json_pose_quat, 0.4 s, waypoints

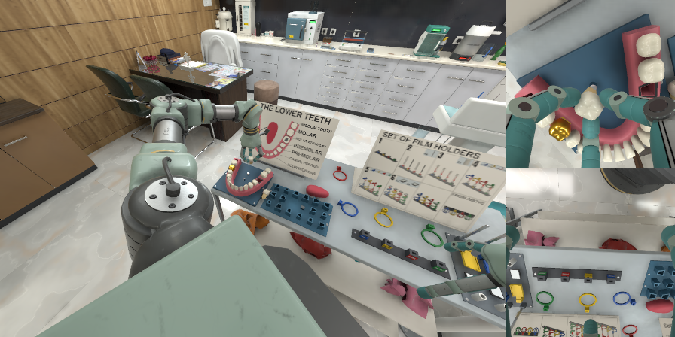R 436 -119 256, 0 0 -100, 0 100 0, 142, tips 0 -82 147, 71 41 147, -71 41 147. L 409 557 98, 0 0 -100, 51 -86 0, 22, tips 0 19 146, 17 -10 146, -17 -9 146. Base. Head 54 46. Camera 72 68 646, 40 56 -72, 81 -58 0
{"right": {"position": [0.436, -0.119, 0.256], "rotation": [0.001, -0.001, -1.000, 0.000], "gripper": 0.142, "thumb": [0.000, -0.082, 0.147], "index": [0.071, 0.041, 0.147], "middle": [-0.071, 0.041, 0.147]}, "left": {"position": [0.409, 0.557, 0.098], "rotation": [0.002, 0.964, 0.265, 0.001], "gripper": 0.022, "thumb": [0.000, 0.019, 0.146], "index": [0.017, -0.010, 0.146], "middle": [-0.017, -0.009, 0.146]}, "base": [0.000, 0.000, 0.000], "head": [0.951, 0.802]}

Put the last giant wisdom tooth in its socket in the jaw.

{"right": {"position": [0.436, -0.120, 0.256]}, "left": {"position": [0.379, 0.644, 0.084], "rotation": [0.000, 0.996, 0.088, 0.001], "gripper": 0.008, "thumb": [0.000, 0.009, 0.142], "index": [0.003, -0.003, 0.139], "middle": [-0.003, -0.002, 0.139]}}
